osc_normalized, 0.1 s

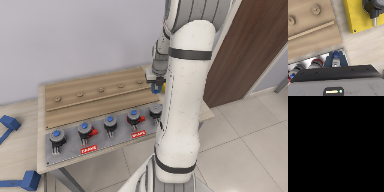R 350 -329 981, 0 -1 -100, -66 -76 1, 21. Base. Camera 50 155 1594, 39 -52 -76, -74 -66 6

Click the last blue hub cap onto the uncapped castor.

[-0.069, 0.079, -0.015, 0.000, 0.000, 0.000, 0.82, 0.000, 0.000, 0.000]
